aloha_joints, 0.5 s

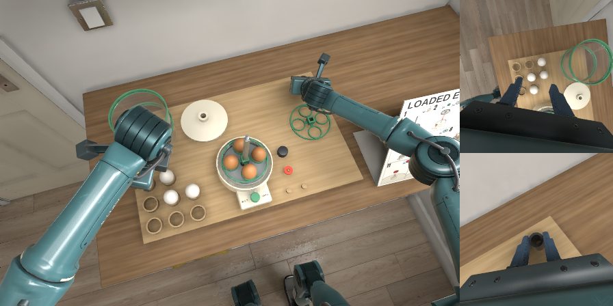R joints 85 18 -108 48 -127 48 73, 754 -243 938, 69 -25 -68, -34 -94 0, 27. L joints 120 41 -105 91 -85 102 112, 507 272 1153, 13 30 -95, 92 -40 0, 55. Torso joints 422. Base. Camera 293 134 1682, 35 -8 -93, -28 -96 -2
[2.095, 0.720, -1.831, 1.587, -1.490, 1.788, 1.946, 0.50, 1.492, 0.323, -1.893, 0.833, -2.217, 0.839, 1.283, 0.25, 0.422, 0.000, 0.000, 0.000]

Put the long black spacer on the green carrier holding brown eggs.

[2.094, 0.720, -1.831, 1.585, -1.491, 1.788, 1.946, 0.50, 1.708, 0.461, -1.891, 1.287, -2.175, 0.985, 1.283, 0.00, 0.422, 0.000, 0.000, 0.000]
